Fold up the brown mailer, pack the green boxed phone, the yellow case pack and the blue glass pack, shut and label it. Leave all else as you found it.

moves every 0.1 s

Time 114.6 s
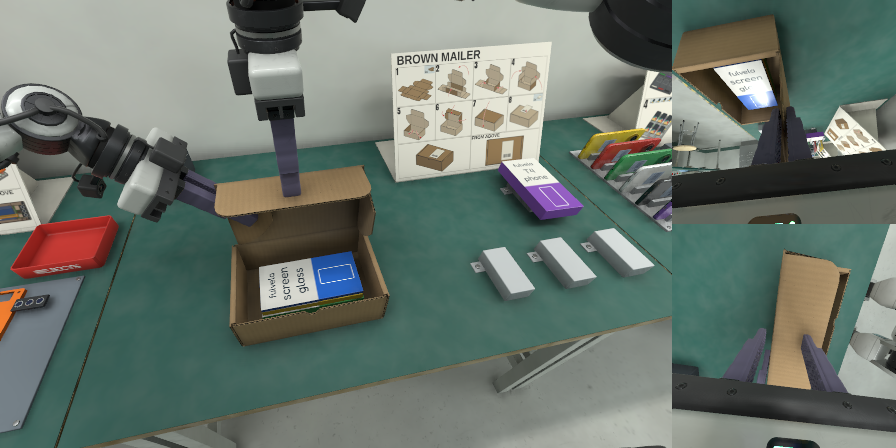C547 R481570341499600501521501402054e550506311 L463590342569571514481500598009e378528270

R500519501
R500513501
L499500502500498500540
L499500502500498500540
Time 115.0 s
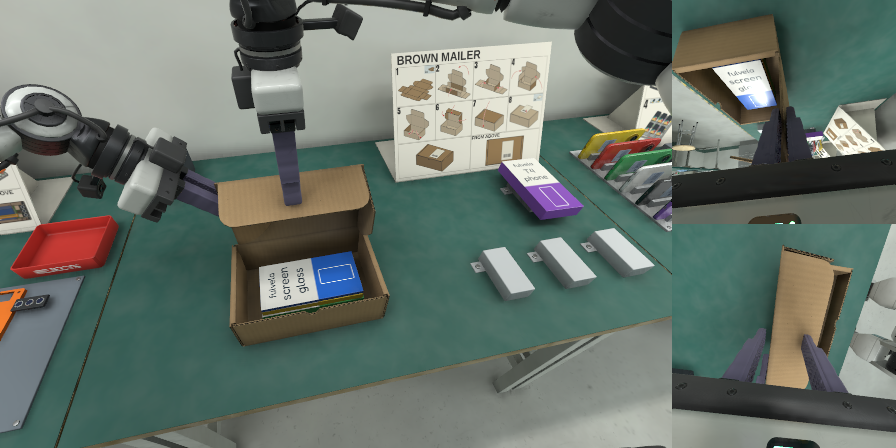C547 R481574341500600500521500402055e550509312 L463590342569570515480499598009e378528270

L499500501499499500540
L499500501499499500540
L499500501500499501540
L500500500500499501540
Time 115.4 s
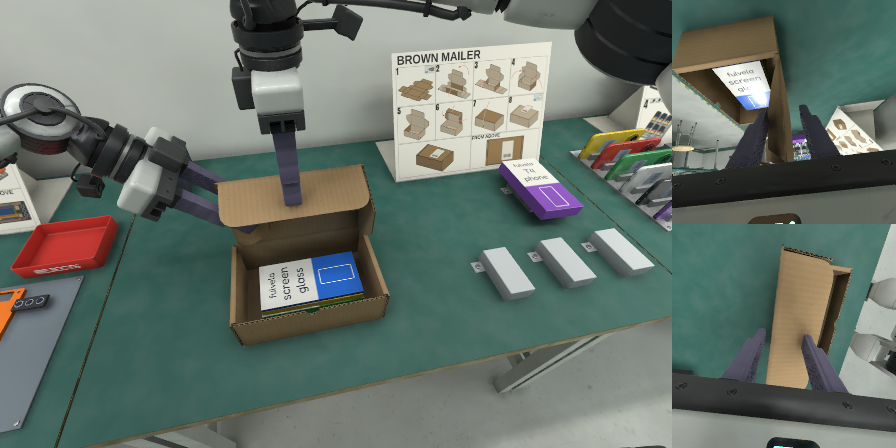C547 R481574341500600499521499402055e550509312 L463590342569571515479499598049e378528270

L501500500500500500528
hold
hold
hold
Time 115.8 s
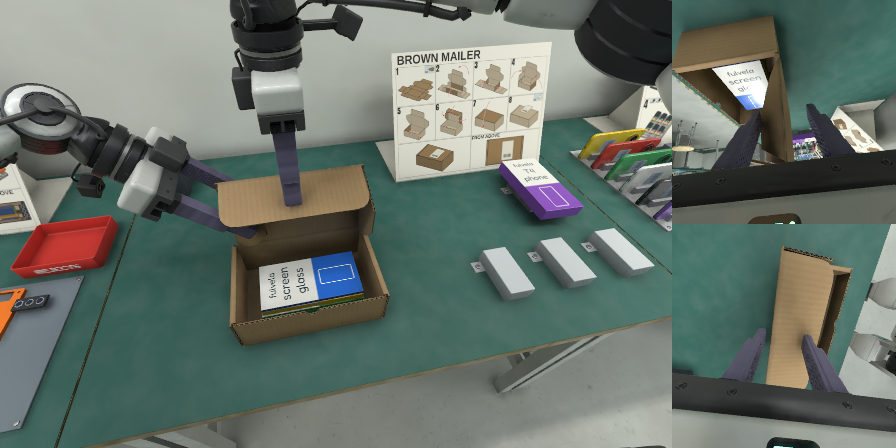C547 R481574341500600499521499402055e550509312 L463590342569571515480499598075e378528270

hold
hold
L499500498499499500518
L497500488
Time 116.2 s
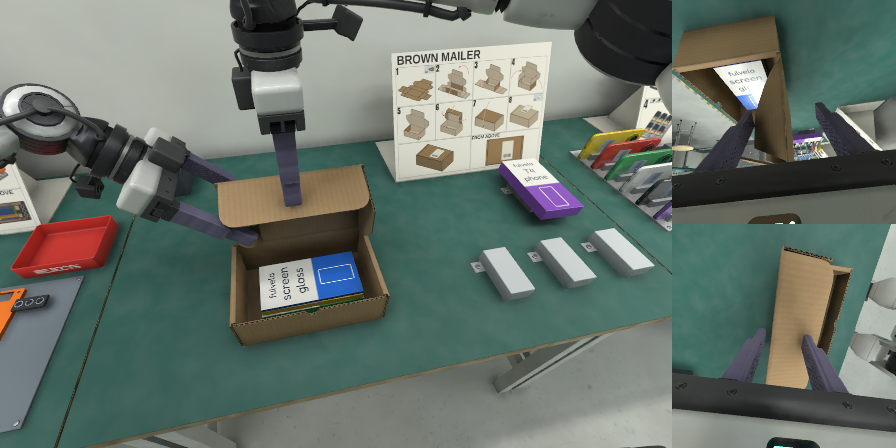C547 R481574341500600499521499402055e550509312 L463590341569571515479500598093e377528269

L491499477500500500500
L476495477
L461491482
L454487487
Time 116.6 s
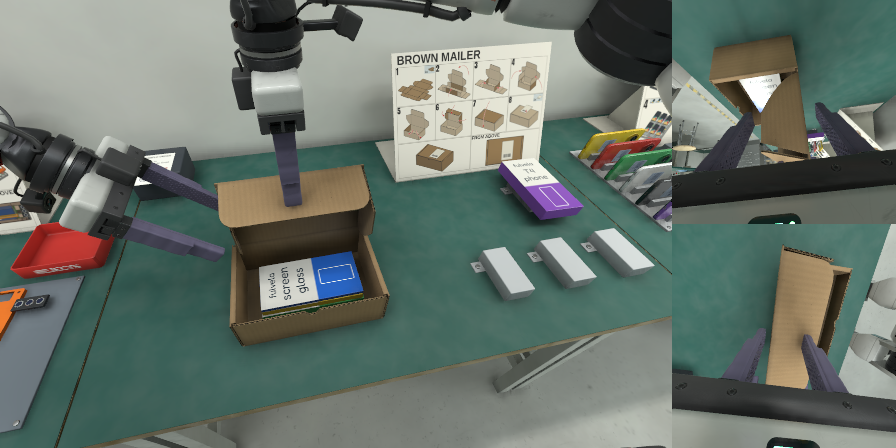C547 R481574341500600499521499402055e550509312 L451587332569571515479499598093e370528258

L452486489500501500503e487498471
L453491491
L458497492499500500500
L475500495
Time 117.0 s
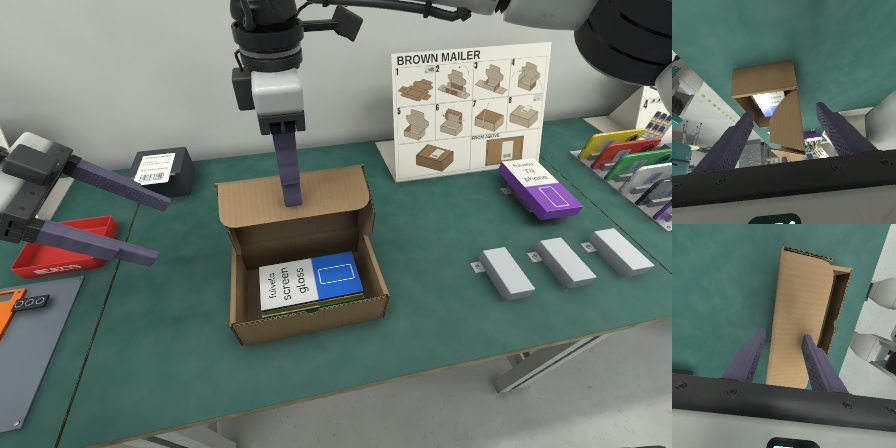C547 R481574341500600499521499402055e550509312 L432583328569571516479500598096e365529246

L492501498
hold
L500501501
hold
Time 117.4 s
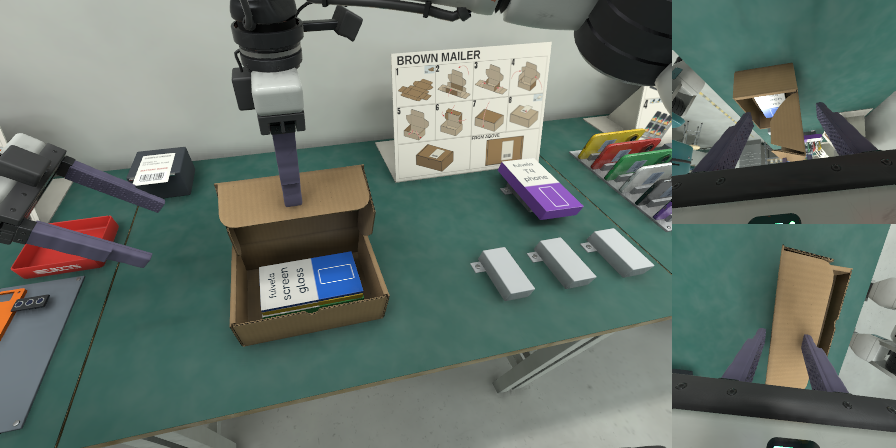C547 R481574341500600499521499402055e550509312 L431583328569571515479500598096e365529246

L500500500
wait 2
R505508492501500500496
R509513483
R511517478
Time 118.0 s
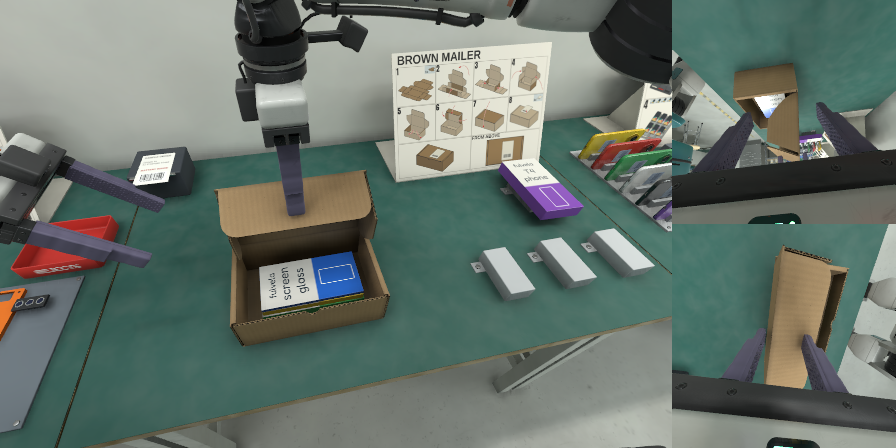C547 R482576337500600500521500402055e553509313 L431583328569571515479500598096e365529246

R508520477500500500510e515499500
R506523478502500500500
R505525479504500500500
R504525482509500501496
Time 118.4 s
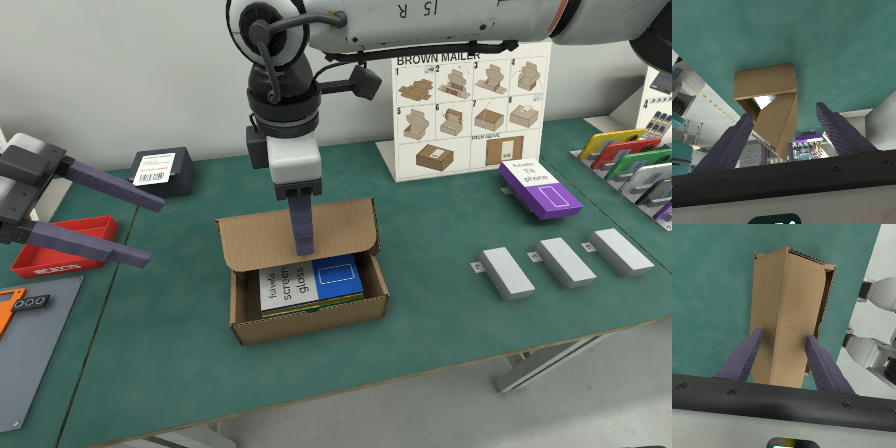C547 R485585327499600504521504402066e559508313 L431583328569571515479500598096e365529246

R504523485513500503486
R504523487515500503500
R503523488515500503500
R502521491514500502500
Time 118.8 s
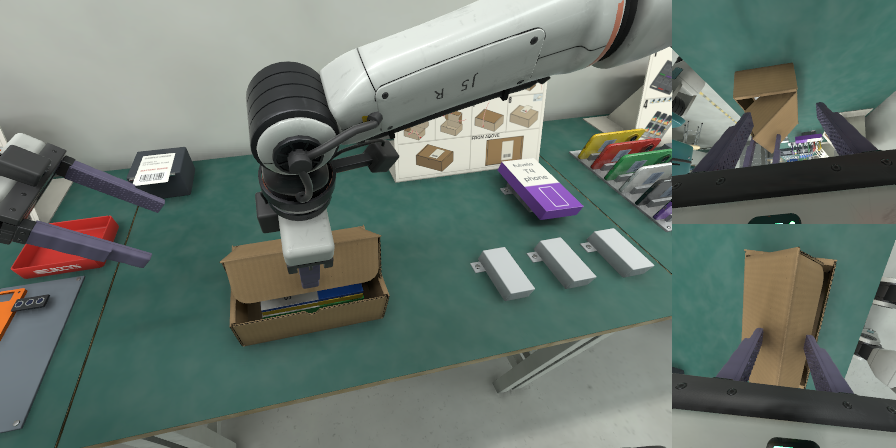C547 R487594321495596526520526406056e561506312 L431583328569571515479500598096e365529246

R502519492512500502500
R501517494509500502500
R501516495505500501490
R502513490
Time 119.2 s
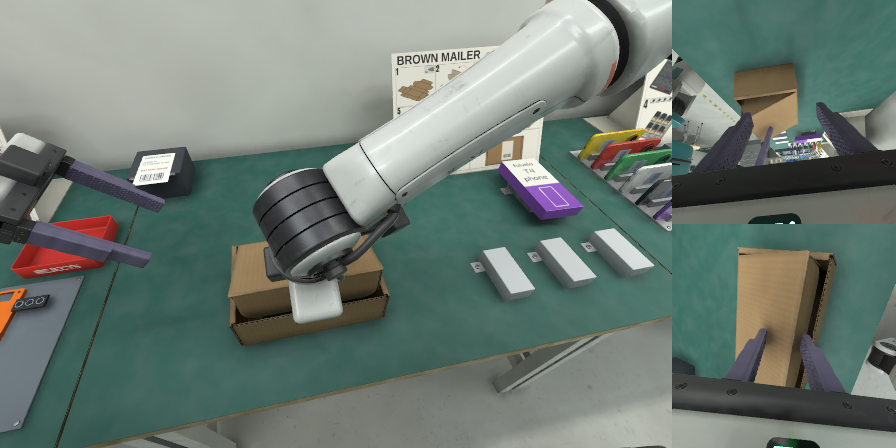C547 R487601318492591540519541411050e557506312 L431583328569571515479500598096e365529246

R503510485500500500504
R503512486
R501514492
R500515498
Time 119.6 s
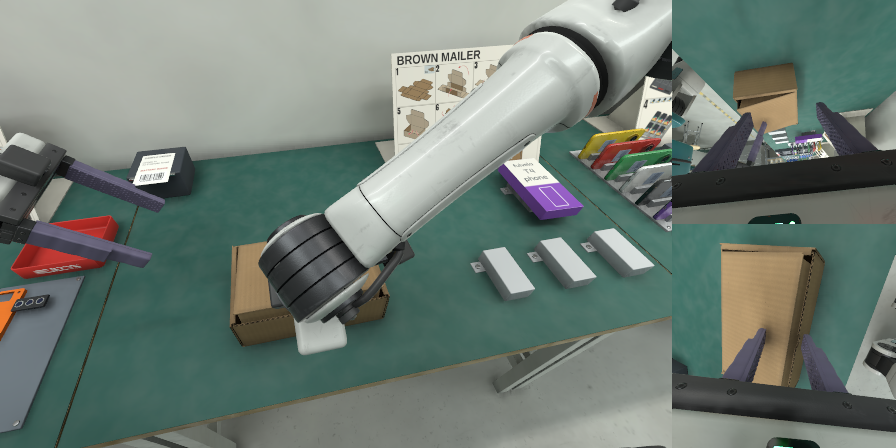C547 R488606314492591541519542411055e554509313 L431583328569571515479500598096e365529246

R500515499
R500512500e497505502
R500508500e497502501
R500504500
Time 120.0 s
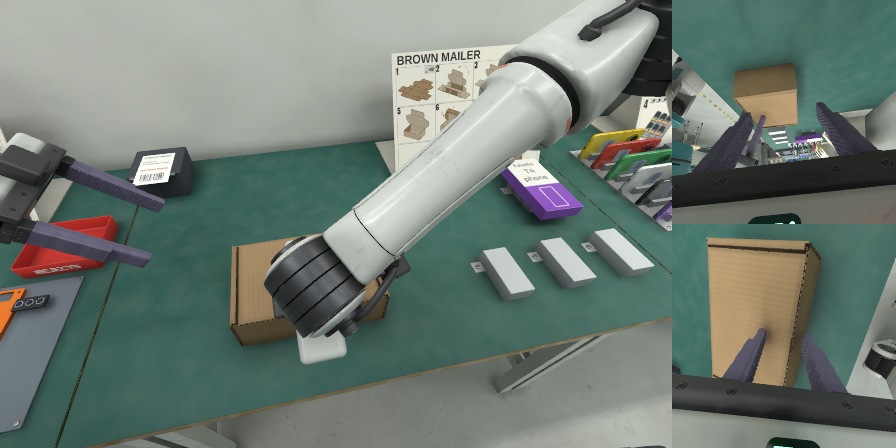C547 R488612313492591540519541411054e552511313 L431583328569571515479500598096e365529246

hold
hold
R501481498 L491502507493491492460
R503461498499498499471 L482503514486481484460
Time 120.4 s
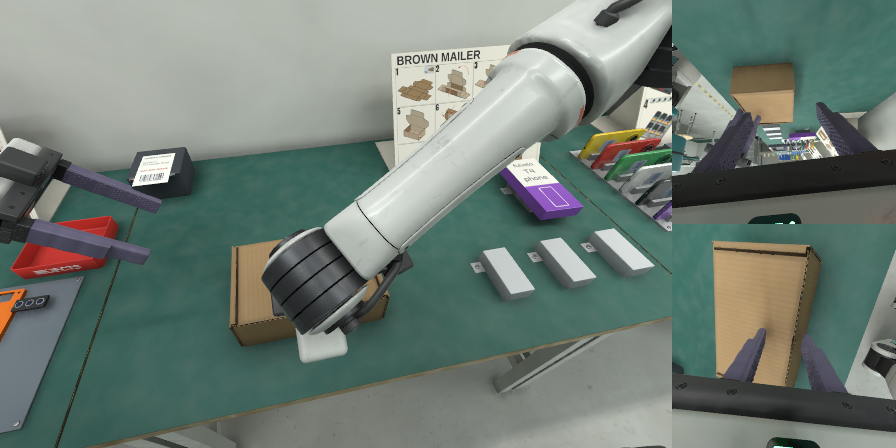C547 R488606313491591540519541411054e553509313 L428584330573566517470509595096e365530245

R508463505498490497500 L477504516484477482460
R514477513496480495500 L477504516484477482500
R517487519495474494500 L478504517484478482460
R518493521495472493500 L478504518484478482477
